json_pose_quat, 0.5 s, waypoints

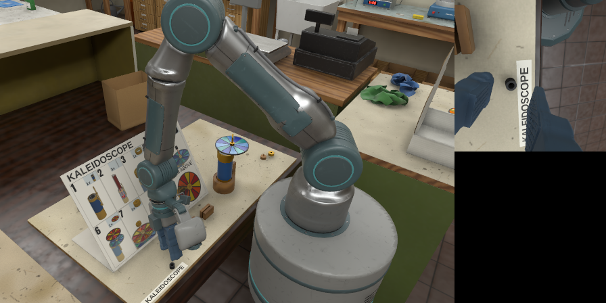R 277 256 80, -27 5 -96, -95 17 28, 40. Camera -224 640 849, 54 -62 -57, -73 -68 5
{"arm": {"position": [0.277, 0.256, 0.080], "rotation": [0.091, 0.636, -0.759, -0.107], "gripper": 0.040}}

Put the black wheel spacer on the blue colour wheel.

{"arm": {"position": [0.280, 0.262, 0.039], "gripper": 0.020}}
